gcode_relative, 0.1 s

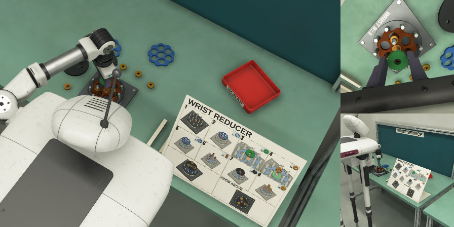R 537 224 121, 0 0 -100, 51 86 0, 39. Base. Camera -302 -385 1791, 44 18 -88, 50 -86 7

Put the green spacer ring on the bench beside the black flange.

G91 G1 X-3.9 Y16.3 Z1.2 A0.0 B0.0 C0.0 S28.8
